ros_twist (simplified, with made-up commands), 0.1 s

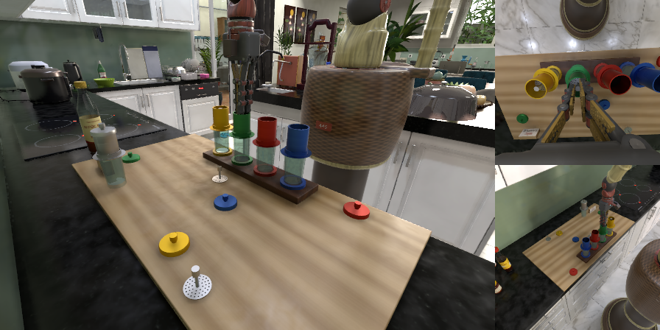R 510 -86 203, 0 0 -100, -3 100 0, 9. Camera 952 423 341, -61 -66 -43, -74 67 1

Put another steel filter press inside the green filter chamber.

twist: {linear: {x: 0.000, y: 0.000, z: 0.000}, angular: {x: 0.00, y: 0.00, z: 0.00}}
gripper: {position: 0.019}
